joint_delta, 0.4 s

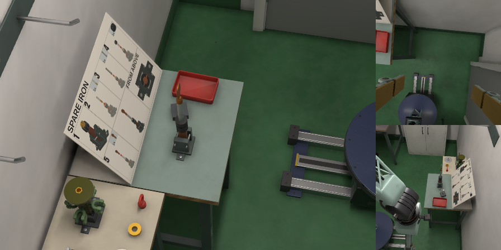R joints 18 29 117 0 34 -15, 652 -200 387, 0 0 -100, -4 -100 0, 156. Torso joints 239. Camera 502 1275 1675, 14 -49 -86, -98 -21 -4

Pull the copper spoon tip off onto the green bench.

R419499505503496709431
